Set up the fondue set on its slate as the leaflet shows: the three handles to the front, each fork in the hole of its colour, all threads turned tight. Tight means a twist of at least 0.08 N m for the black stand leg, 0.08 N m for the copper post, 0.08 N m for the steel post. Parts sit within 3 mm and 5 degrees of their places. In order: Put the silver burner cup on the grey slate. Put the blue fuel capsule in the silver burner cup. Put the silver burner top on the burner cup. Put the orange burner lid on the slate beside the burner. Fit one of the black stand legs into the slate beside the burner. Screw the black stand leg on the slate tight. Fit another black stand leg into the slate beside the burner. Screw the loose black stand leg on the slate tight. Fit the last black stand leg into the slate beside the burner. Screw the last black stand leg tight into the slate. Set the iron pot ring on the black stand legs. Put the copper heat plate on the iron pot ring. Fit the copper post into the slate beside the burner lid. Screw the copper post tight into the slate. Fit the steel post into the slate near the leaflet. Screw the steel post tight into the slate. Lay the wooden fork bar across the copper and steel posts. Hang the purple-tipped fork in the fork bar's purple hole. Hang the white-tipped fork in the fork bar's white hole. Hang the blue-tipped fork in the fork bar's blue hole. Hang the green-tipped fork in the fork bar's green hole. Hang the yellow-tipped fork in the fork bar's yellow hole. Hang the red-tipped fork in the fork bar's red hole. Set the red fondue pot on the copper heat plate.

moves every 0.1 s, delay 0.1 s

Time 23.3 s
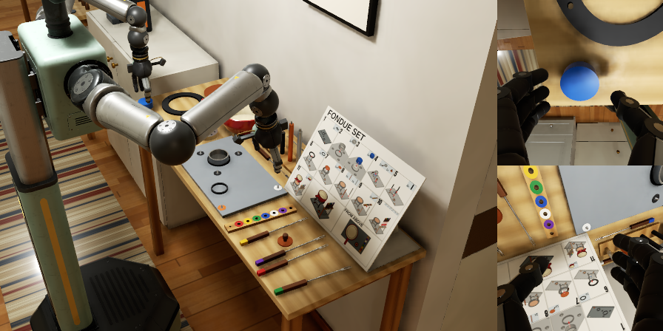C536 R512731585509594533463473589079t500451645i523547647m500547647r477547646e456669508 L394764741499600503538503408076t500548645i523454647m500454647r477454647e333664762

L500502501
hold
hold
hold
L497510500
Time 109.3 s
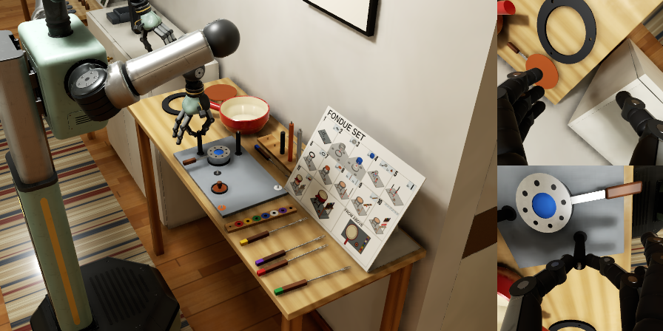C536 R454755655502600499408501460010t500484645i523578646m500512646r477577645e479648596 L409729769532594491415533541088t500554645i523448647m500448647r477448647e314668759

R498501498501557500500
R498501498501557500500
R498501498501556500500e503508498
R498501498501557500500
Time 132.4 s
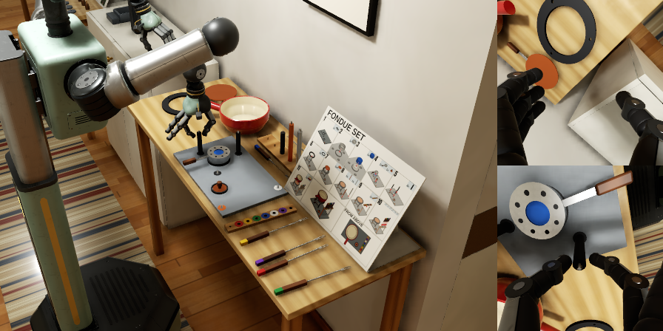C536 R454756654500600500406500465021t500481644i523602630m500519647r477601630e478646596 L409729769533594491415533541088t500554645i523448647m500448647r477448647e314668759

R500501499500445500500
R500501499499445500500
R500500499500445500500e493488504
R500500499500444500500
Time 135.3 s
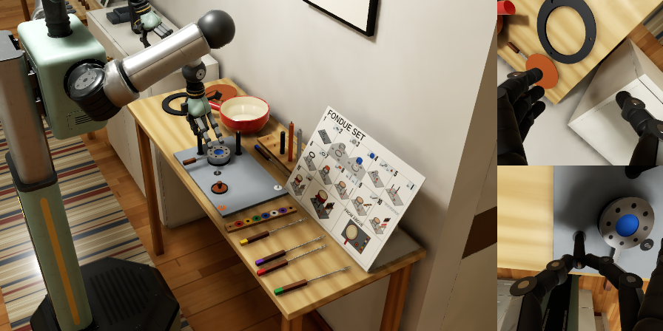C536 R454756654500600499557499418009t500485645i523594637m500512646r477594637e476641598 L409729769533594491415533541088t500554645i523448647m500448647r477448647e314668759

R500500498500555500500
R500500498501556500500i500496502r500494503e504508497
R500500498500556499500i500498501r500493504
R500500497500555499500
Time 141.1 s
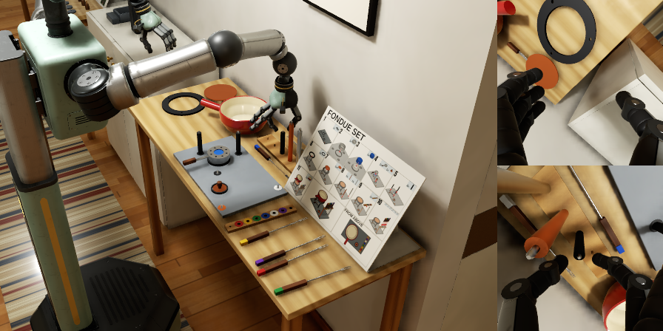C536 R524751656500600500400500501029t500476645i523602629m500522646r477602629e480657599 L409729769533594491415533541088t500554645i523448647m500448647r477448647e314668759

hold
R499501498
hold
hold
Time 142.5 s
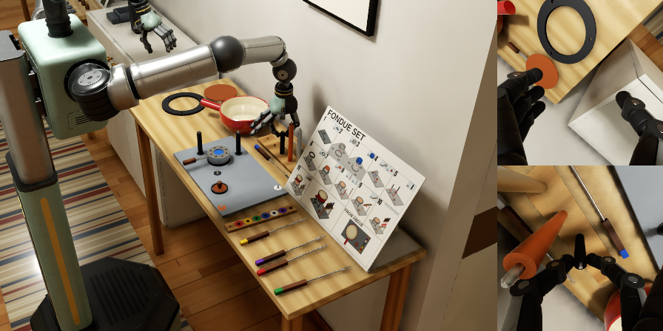C536 R524757656500600500400500501013t500484645i523602629m500515647r477602629e481659600 L409729769533594491415533541088t500554645i523448647m500448647r477448647e314668759

Rt500511495i500493506m500482492r500494505
Ri500493505r500494505
R499495499t500511496i500494505r500494505
R499488499i500494505r500494505
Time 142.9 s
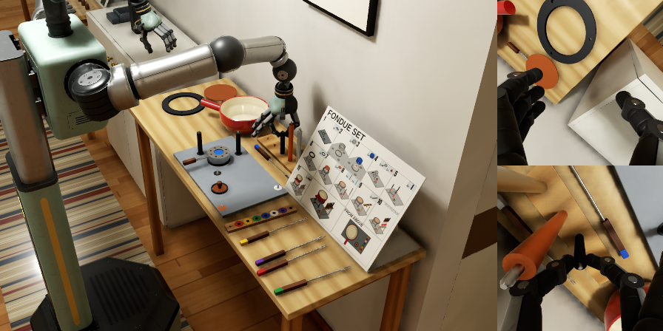C536 R524757656500600500400500501011t500485644i523597634m500513646r477598633e481659600 L409729769533594491415533541088t500554645i523448647m500448647r477448647e314668759

R496483497500499500500i500493504r500493505
R490481494500497500500i500494504r500493504
R482484489500485500500i500495503r500493504
R473487484500468500500i500493504r500493504
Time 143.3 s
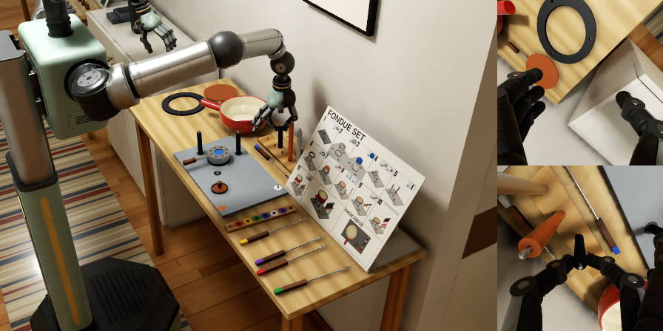C536 R521749655500600500400500496010t500485644i523588640m500513646r477589639e481655597 L409729769533594491415533541088t500554645i523448647m500448647r477448647e314668759

R469491481500456500500i500495503r500493504
R472494483500451500500i500496502r500493504e499486477
R473496485500448500500i500497501r500493503
R474497486500447500500e499493481
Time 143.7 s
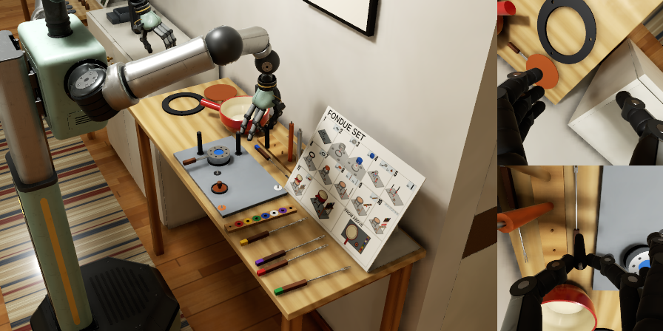C536 R509746648500600500424500435010t500485644i523583643m500513646r477582643e481647585 L409729769533594491415533541088t500554645i523448647m500448647r477448647e314668759

R474498485500446500500i500497501e499494482
R474498485500447500500i500496501e498493484
R474499485499448500500e499496484
R474501485499448500500
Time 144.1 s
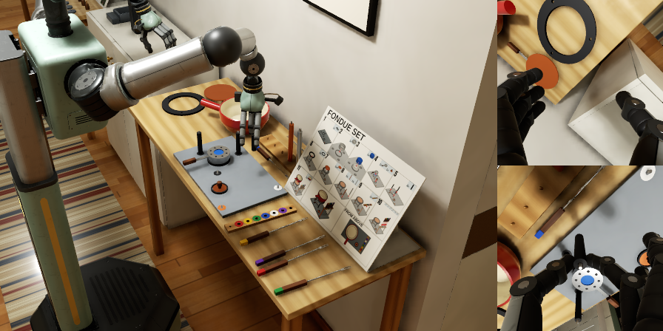C536 R498745642500600500493500400010t500485644i523578645m500513646r477577645e480644576 L409729769533594491415533541088t500554645i523448647m500448647r477448647e314668759

R474501485500446501500
R474501485500447501500e498498485
R474502485500447500500e499500485
R474503485500447500500
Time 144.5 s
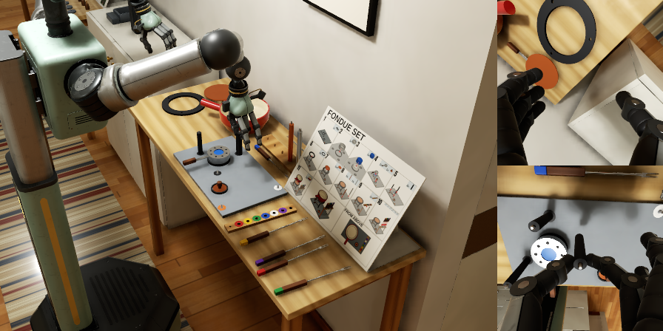C536 R487745636500600500567500426010t500485644i523577645m500513646r477577645e479642569 L409729769533594491415533541088t500554645i523448647m500448647r477448647e314668759

R472504484500449500500
R469505482500453500500
R471508483500464500500
R478513487500481500500
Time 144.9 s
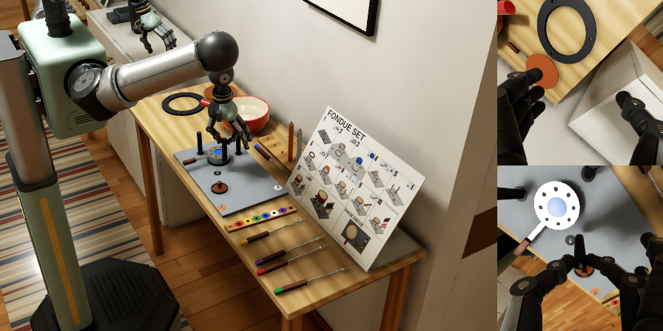C536 R474747629500600500599500490010t500485644i523577645m500513646r477577645e478641563 L409729769533594491415533541088t500554645i523448647m500448647r477448647e314667759

R487512492500493500500
R495506497
R499502499
hold
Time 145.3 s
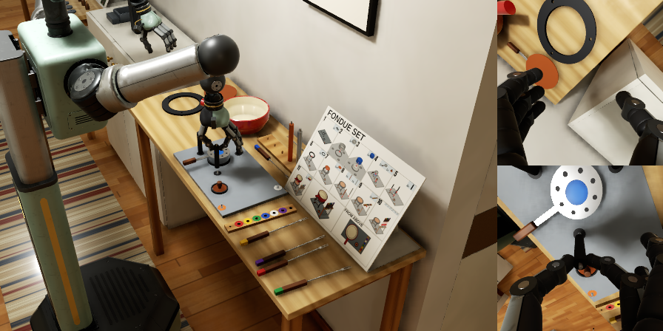C536 R470750626500600500600500501010t500485644i523577645m500513646r477577645e479643562 L409729769533594491415533541088t500554645i523448647m500448647r477448647e314667759

hold
R499502498
R499504498499500500500
R499506499499500499500
R499506499e499497506
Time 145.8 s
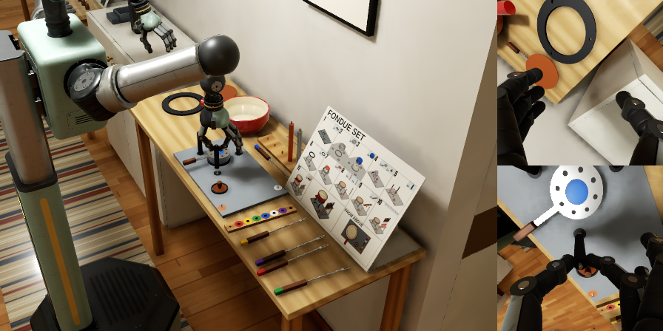C536 R470751626500600500600500501010t500485644i523577645m500513646r477577645e479643563 L409729769533594491415533541088t500554645i523448647m500448647r477448647e314667759

R499506498e499498503
R499506498
R499506499500500499500
R500506499
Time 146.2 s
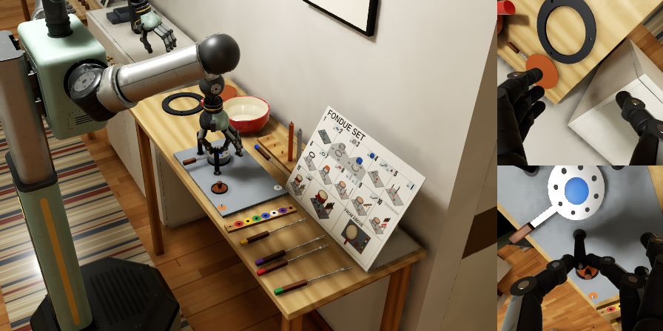C536 R470753626501600499600499501010t500485644i523577645m500513646r477577645e479643564 L409729769533594491415533541088t500554645i523448647m500448647r477448647e314668759

R500506499
R500506499
hold
R499500499
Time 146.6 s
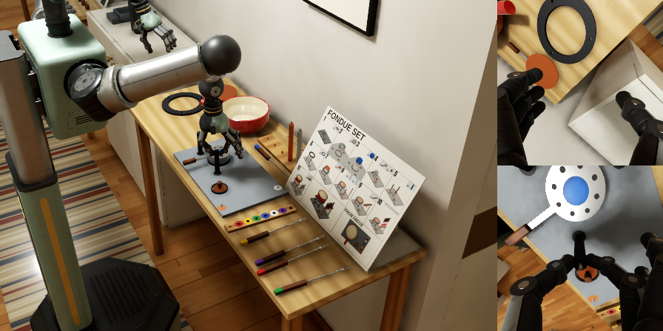C536 R470755626502600499600498501010t500485644i523577645m500513646r477577645e480644565 L409729769533594491415533541088t500554645i523448647m500448647r477448647e314668759

hold
hold
hold
hold
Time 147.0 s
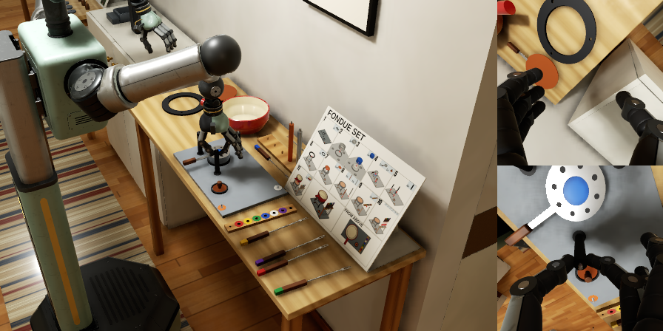C536 R470755626502600499600498501010t500485644i523577645m500513646r477577645e480644565 L409729769533594491415533541088t500554645i523448647m500448647r477448647e315668759

hold
R500501499500511500500
R500501498501524500500
R499501498501539500500t500509496m500485493
R499501498501551500500m500485494e501504498
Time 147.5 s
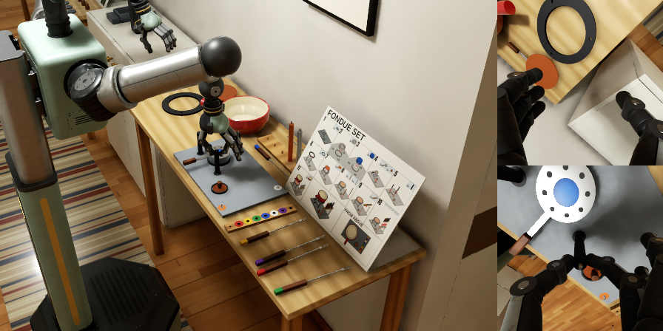C536 R470755626502600499597498476010t500485645i523577645m500513646r477577645e480645565 L409729769533594491415533541088t500554645i523448647m500448647r477448647e314668759

R500501498501556500500
R499501498501557499500
R499501498501557499500t500510496e501503500
R499501498501556500500
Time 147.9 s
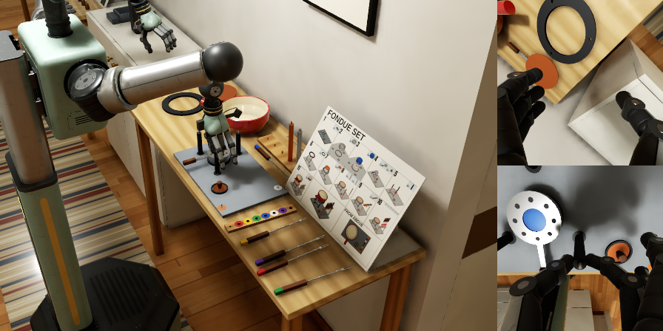C536 R469755626502600499547498412011t500485644i523577645m500513646r477577645e481648564 L409729769533594491415533541088t500554645i523448647m500448647r477448647e314668759

R499501498501556500500
R499501498501557499500e502505497
R499501498501557499500
R499501498501557499500e501503498
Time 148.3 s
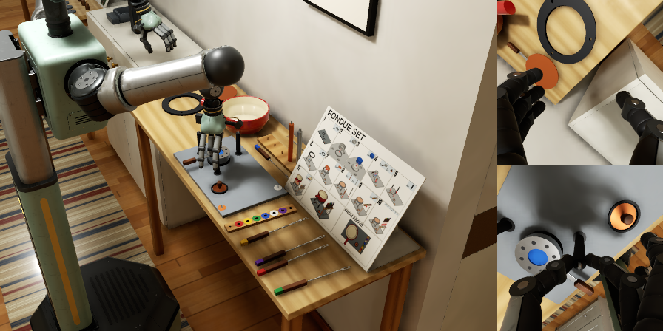C536 R469755626501600499474499403011t500484645i523577645m500513646r477577645e482650563 L409729769533594491415533541088t500554645i523448647m500448647r477448647e314668759

R499501498501558500500
R499501498502558500500e500502498
R499501498501557499500
R499501498501557499500
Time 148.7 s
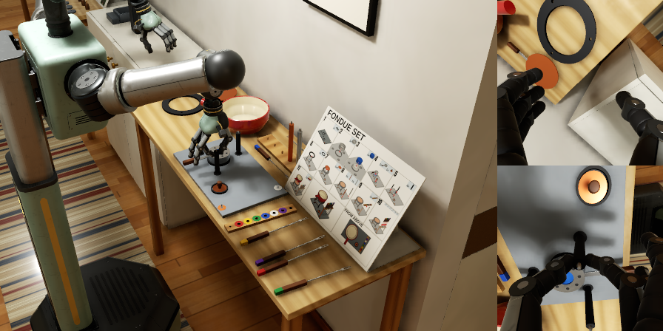C536 R469755626501600499406501466011t500484645i523577645m500512646r477577645e482652562 L409729769533594491415533541088t500554645i523448647m500448647r477448647e314668759

R499501498501557500500
R499501498501557500500e501504499
R499501498501557500500
R499501498501557499500e501503500
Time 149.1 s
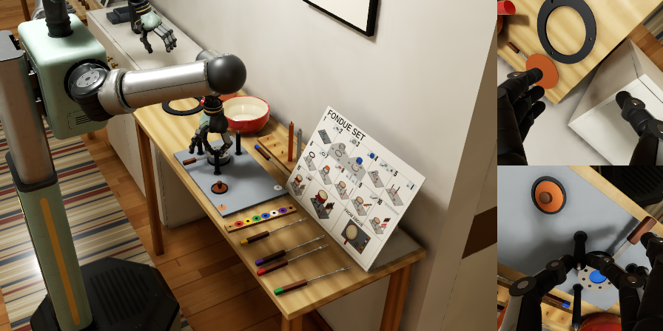C536 R470755626501600499413502549011t500484645i523577645m500512646r477577645e483655562 L409729769533594491415533541088t500554645i523448647m500448647r477448647e314668759

R499501498501557499500
R498501498501558500500e499496501
R499501498502557500500e497491503
R499501498501557499500
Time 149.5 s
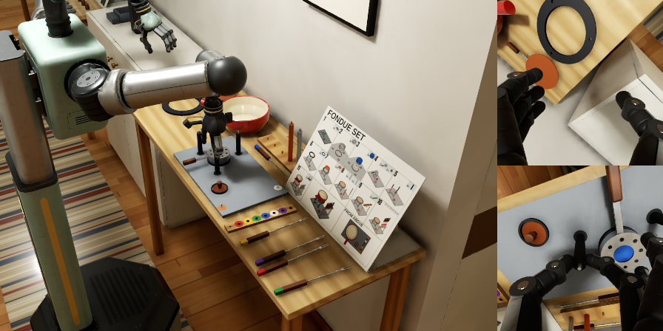C536 R470755626501600499481502598011t500484645i523577645m500513646r477577645e483656561 L409729769532594491415533541088t500554645i523448647m500448647r477448647e314668759

R499501498501557500500e500502500
R499501498501555500500
R499501498501544500500
R499501499501531500500
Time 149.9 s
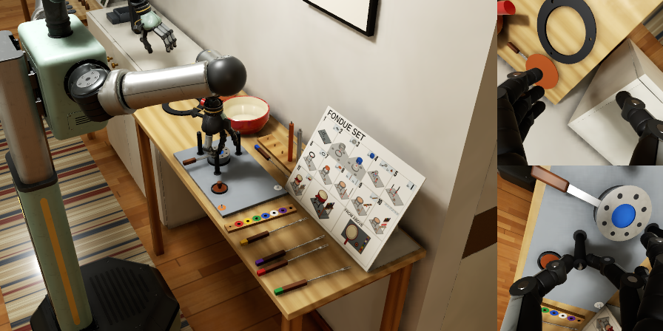C536 R470755626501600498559501581011t500485644i523577645m500513646r477577645e483656561 L409729769533594491415533541088t500554645i523448647m500448647r477448647e314668759

R499501499501517500500t500509496m500486494
hold
hold
Rt500507498m500489496
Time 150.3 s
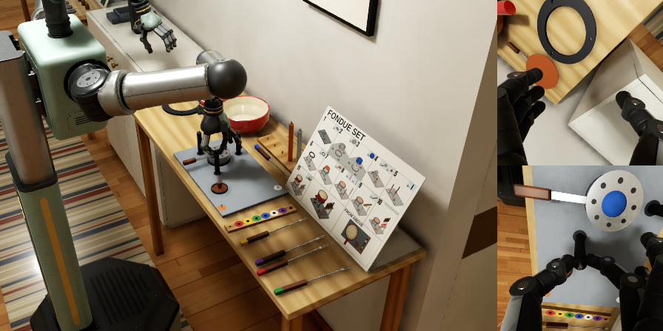C536 R470756626501600499575500567011t500485644i523577645m500513646r477577645e483657560 L409729769533594491415533541088t500554645i523448647m500448647r477448647e314668759

R499500499500498500500t500502499m500496499
R499500499500489501500t500499500m500501500e499494501
R500501499500477502500
R500501499500461502500t500499500
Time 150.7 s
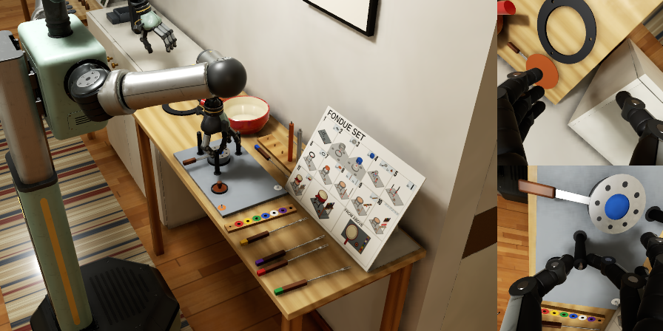C536 R470755626500600499566501575013t500484645i523577645m500515647r477577645e483657561 L409729769533594491415533541088t500554645i523448647m500448647r477448647e314668759

R500501499500448501500t500499500m500500499e499495501
R500501499500442500500t500497500i500505498m500503500r500505498
R499501499500441500500t500497500e499492502
R499500499501440500500r500504498
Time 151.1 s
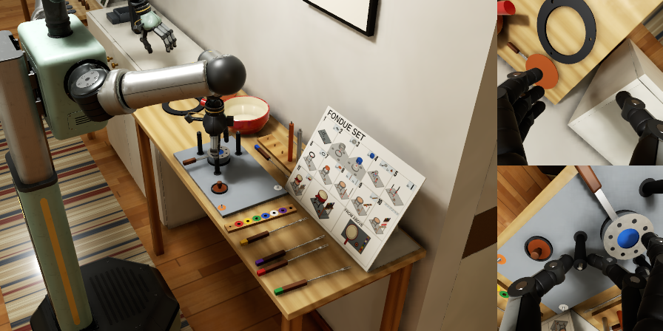C536 R470756626499600499507501600016t500482645i523578644m500516646r477578645e483655561 L409729769533594491415533541088t500554645i523448647m500448647r477448647e314668759

R499500498501441500500t500499500i500511494r500511494
R499501497500442500500i500513492r500513492e498493502
R500501498500441500500i500513492r500513491
R500501500500442500500i500510493r500511492e498491505
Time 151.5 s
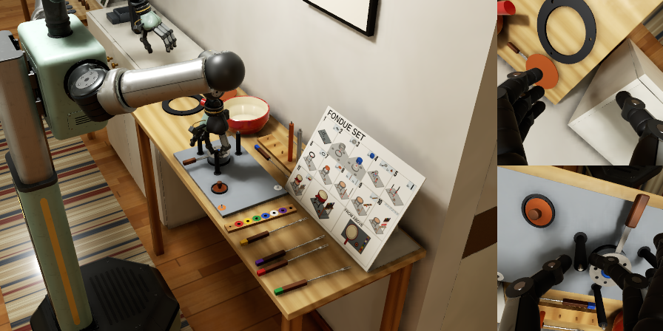C536 R470755626499600499420500560020t500480645i523590638m500518647r477591638e482653561 L409729769533594491415533541088t500554645i523448647m500448647r477448647e314668759

R499501499500441500500t500499500i500508494r500508494
R499500499500442500500i500507495
R500501498500441500500i500505496r500504497e498493502
R500501498500441500500
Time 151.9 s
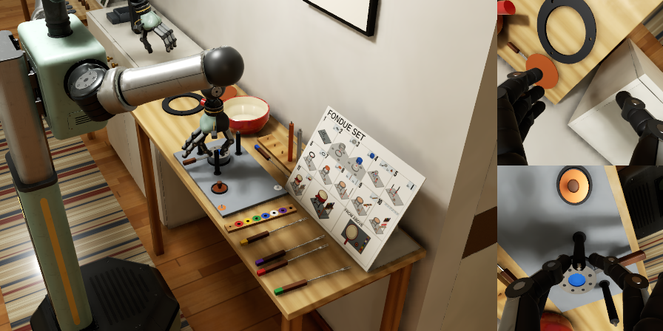C536 R469755626499600499403499476020t500480645i523601630m500518647r477600631e481650562 L409729769533594491415533541088t500554645i523448647m500448647r477448647e314668759

R500501498500442501500
R500501499500442501500i500503498e498492502
R500501499501441500500i500503498e499497500
R500501498501442500500i500503497e501504496
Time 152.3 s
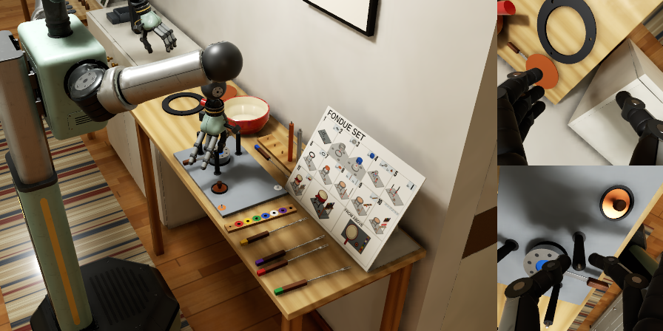C536 R470755626499600499456498410021t500480645i523601631m500518647r477602629e481648563 L409729769533594491415533541088t500554645i523448647m500448647r477448647e314668759

R500501498500441500500i500501499
R500501499500441500500
R500500500500441500500i500502498e498492503
R500501499500441500500e500499500
